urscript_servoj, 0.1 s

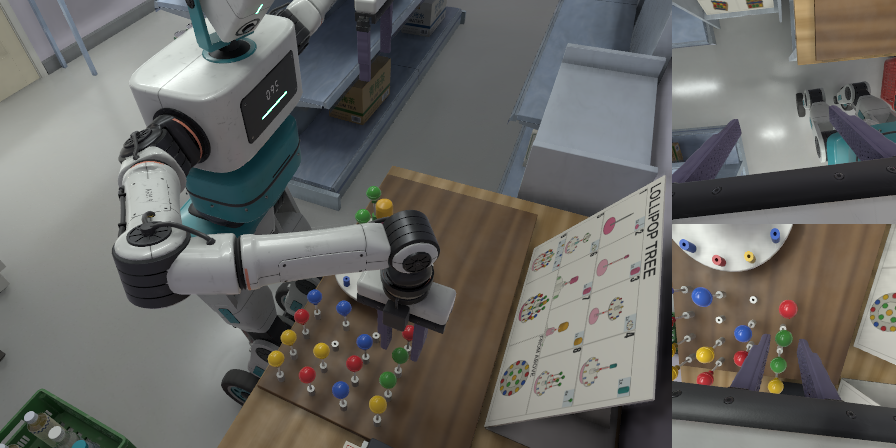R joints 111 49 -112 85 -75 86 -54, 518 -311 120, 0 1 -100, 100 -5 0, 40. L joints 138 76 -93 132 129 -113 64, 250 300 259, 0 0 -100, 0 -100 0, 128. Torso joints 356. Base. Camera 612 -690 823, -31 61 -73, 92 40 -6
servoj([1.9460, 0.8470, -1.9481, 1.4808, -1.3099, 1.5018, -0.9381]) # right
rq_move(176) # right
servoj([2.4013, 1.3206, -1.6273, 2.2955, 2.2574, -1.9655, 1.1121]) # left
rq_move(0) # left
set_torso([0.356])
set_base([0.000, 0.000, 0.0000])

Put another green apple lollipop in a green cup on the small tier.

servoj([1.9397, 0.8477, -1.9488, 1.4841, -1.3137, 1.4953, -0.9356]) # right
